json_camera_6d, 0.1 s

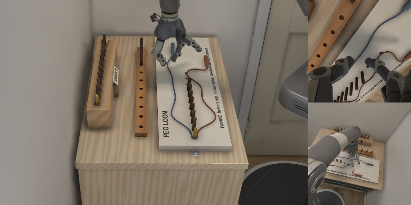R 56 -167 1733, 1 77 63, 81 -38 45, 26, tips 0 -26 176, 30 123 158, 0 24 178, -30 124 158. Base. Camera 1862, 2 -78 -62
{"arm": {"position": [0.056, -0.167, 1.733], "rotation": [-0.589, -0.509, 0.628, 0.808, -0.377, 0.452], "gripper": 0.026, "thumb": [0.000, -0.026, 0.176], "index": [0.030, 0.123, 0.158], "middle": [0.000, 0.024, 0.178], "ring": [-0.030, 0.124, 0.158]}, "base": [0.000, 0.000, 0.000]}

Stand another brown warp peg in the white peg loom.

{"arm": {"position": [0.016, -0.192, 1.764], "rotation": [-0.589, -0.515, 0.623, 0.808, -0.364, 0.463], "gripper": 0.026, "thumb": [0.000, -0.026, 0.175], "index": [0.030, 0.124, 0.158], "middle": [0.000, 0.024, 0.178], "ring": [-0.030, 0.124, 0.158]}, "base": [0.000, 0.000, 0.000]}
